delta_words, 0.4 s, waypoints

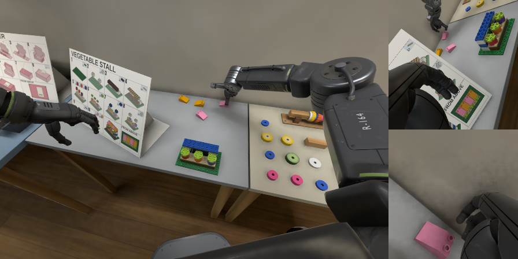R 158 480 589, 0 100 0, 23 0 97, 37, tips 13 5 95, 12 73 96, 5 36 62, -8 34 56, -18 33 50. L -298 319 246, 0 100 0, -77 0 -64, 54, tips 12 -6 104, 20 -73 105, 6 -73 105, -8 -34 55, -18 -33 50. Base. Head -10 50. Camera 522, 0 77 64, 100 0 0

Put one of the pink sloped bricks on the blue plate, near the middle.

R left 1 down 36 tipaway 0 close 1t499501500i500500500m500500500r500500500l500500500 L right 0 open 1t500500500i500500500m500500500r500500500l500500500 B500500500
